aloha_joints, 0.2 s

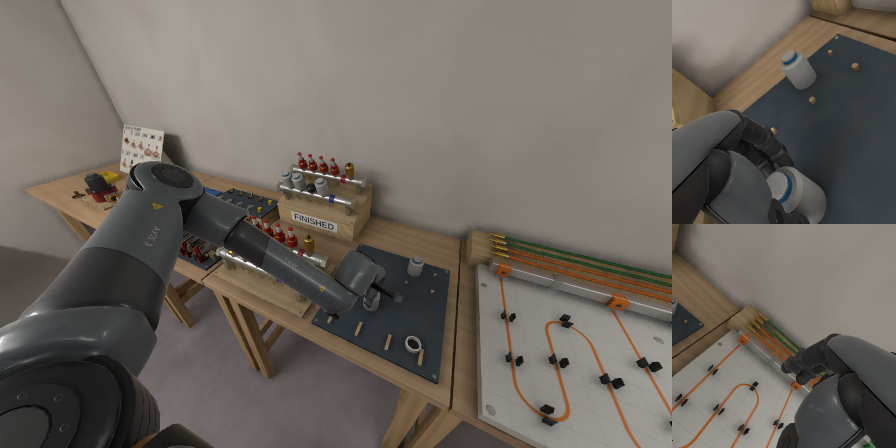R joints 75 138 -42 134 121 -68 27, 401 -365 403, -1 0 -100, 100 0 -1, 96, tips 17 -13 122, 29 106 123, 6 107 125, -18 107 121. L joints 89 61 -112 124 33 -55 104, 538 87 45, 0 0 -100, -100 7 0, 41, tips 17 -19 124, 26 -76 124, 6 -76 125, -13 -40 66. Torso joints 665. Base. Head 22 36. Camera 131 33 576, 75 30 -58, 37 -93 0
[1.551, 1.073, -1.958, 2.165, 0.581, -0.958, 1.817, 0.42, 0.017, -0.019, 0.124, 0.026, -0.076, 0.124, 0.006, -0.076, 0.125, -0.013, -0.040, 0.066, 1.301, 2.411, -0.735, 2.332, 2.114, -1.192, 0.468, 1.00, 0.017, -0.013, 0.122, 0.029, 0.106, 0.123, 0.006, 0.107, 0.125, -0.018, 0.107, 0.121, 0.665, 0.000, 0.000, 0.000, 0.384, 0.621]

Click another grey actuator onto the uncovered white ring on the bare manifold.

[1.551, 1.074, -1.958, 2.166, 0.581, -0.958, 1.817, 0.25, 0.017, -0.021, 0.123, 0.026, -0.075, 0.124, 0.006, -0.072, 0.125, -0.013, -0.040, 0.066, 1.302, 2.411, -0.735, 2.332, 2.114, -1.192, 0.468, 1.00, 0.017, -0.013, 0.122, 0.029, 0.106, 0.124, 0.006, 0.107, 0.125, -0.018, 0.107, 0.121, 0.665, 0.000, 0.000, 0.000, 0.384, 0.621]
